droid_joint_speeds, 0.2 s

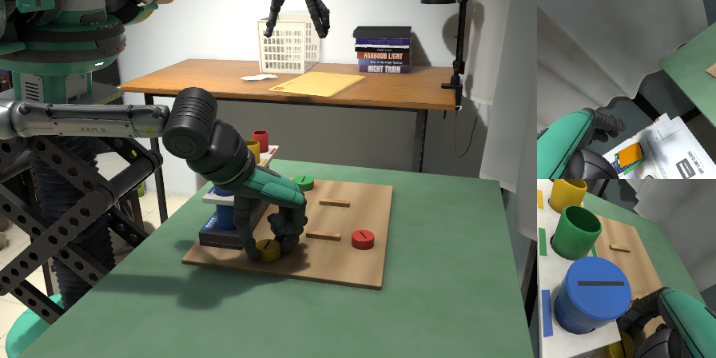R joints 51 60 -42 78 93 -62 -45, 570 -360 24, -1 -1 -100, 69 73 -1, 30, tips 15 22 125, 24 67 126, 6 66 125, -10 40 66, -22 39 59. L joints 97 56 -70 123 64 -89 63, 494 154 240, 0 0 -100, -100 0 0, 96, tips 15 12 123, 21 -106 124, 4 -106 125, -13 -107 122, -28 -104 102. Torso joints 210. Camera 736 -928 378, -25 88 -40, 96 26 -3

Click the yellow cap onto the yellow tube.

[0.08, 0.09, 0.07, 0.14, 0.02, -0.11, 0.17, 0.87, 0.005, 0.056, -0.020, 0.000, -0.027, -0.010, -0.005, -0.024, -0.012, 0.000, 0.000, -0.005, 0.004, 0.000, -0.014, 0.00, 0.01, 0.00, 0.01, 0.00, 0.00, 0.00, 0.00, 0.000, 0.000, 0.000, 0.000, 0.000, 0.000, 0.000, 0.000, 0.000, 0.000, 0.000, 0.000, 0.000, 0.000, 0.000, 0.000]
